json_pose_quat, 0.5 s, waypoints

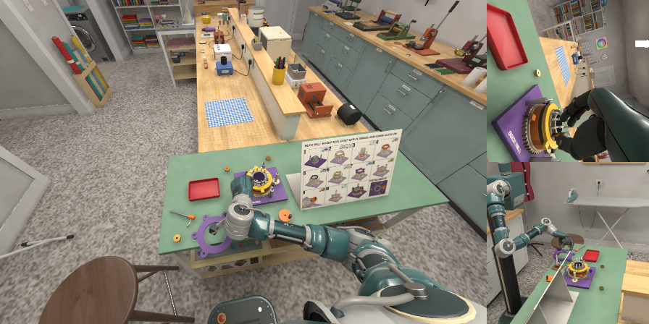R 474 -98 141, 35 -52 -77, 93 27 24, 20, tips 15 29 125, 23 64 126, 6 64 125, -10 40 66, -22 39 59. Base. Head -10 50. Camera 128 -17 731, 63 -11 -77, -18 -98 0
{"arm": {"position": [0.474, -0.098, 0.141], "rotation": [0.321, 0.594, 0.731, -0.098], "gripper": 0.020, "thumb": [0.015, 0.029, 0.125], "index": [0.023, 0.064, 0.126], "middle": [0.006, 0.064, 0.125], "ring": [-0.010, 0.040, 0.066], "little": [-0.022, 0.039, 0.059]}, "base": [0.000, 0.000, 0.000], "head": [-0.176, 0.873]}

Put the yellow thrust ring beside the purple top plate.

{"arm": {"position": [0.548, -0.149, 0.149], "rotation": [0.091, 0.884, 0.459, -0.006], "gripper": 0.019, "index": [0.023, 0.065, 0.126], "middle": [0.007, 0.065, 0.125], "little": [-0.021, 0.039, 0.059]}, "base": [0.000, 0.000, 0.001], "head": [-0.165, 0.872]}
